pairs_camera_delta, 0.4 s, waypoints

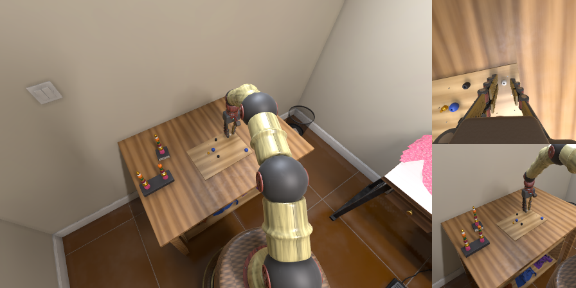R 87 -71 1209, -1 58 81, 92 -32 24, 30. Base. Camera 977, 0 -58 -81

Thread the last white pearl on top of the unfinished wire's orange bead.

position x=+0 y=+2 z=+2 grip=-22 | base forward=+0 left=+0 turn_left=+0.0
